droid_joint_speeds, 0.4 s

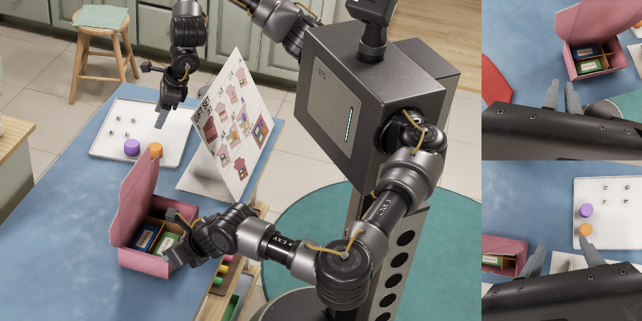R joints 123 50 -129 136 -71 -14 10, 463 -370 217, 29 -14 -95, -35 -94 3, 64. L joints 82 38 -89 101 -47 -4 -98, 603 103 177, 25 -59 -77, -92 -40 0, 13. Torso joints 792. Base. Camera 1001 1154 1365, -37 -69 -62, -91 42 7

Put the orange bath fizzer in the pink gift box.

[-0.48, 0.73, 0.11, -0.12, 0.15, -0.56, -0.89, 0.42, 0.00, 0.00, 0.00, 0.00, 0.00, 0.00, 0.00, 0.88, 0.000, 0.000, 0.000, 0.000]
